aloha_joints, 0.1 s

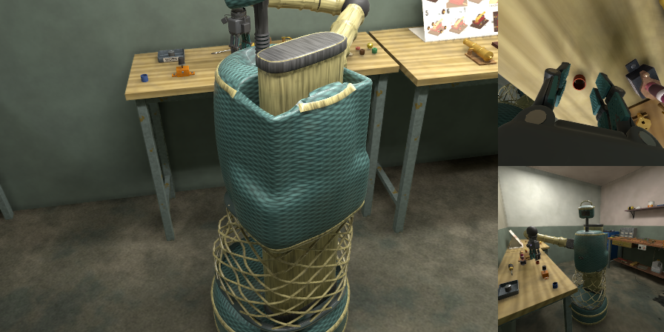R joints 114 62 87 124 109 98 -124, 570 -258 919, 1 0 -100, 12 -99 0, 48. Torso joints 409. Base. Camera -1001 741 1631, 69 -44 -57, -57 -82 -6
[1.989, 1.080, 1.515, 2.163, 1.901, 1.716, -2.156, 0.43, 0.409, 0.000, 0.000, 0.000]

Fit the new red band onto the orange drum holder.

[1.980, 1.108, 1.509, 2.193, 1.896, 1.711, -2.200, 0.43, 0.409, 0.000, 0.000, 0.000]
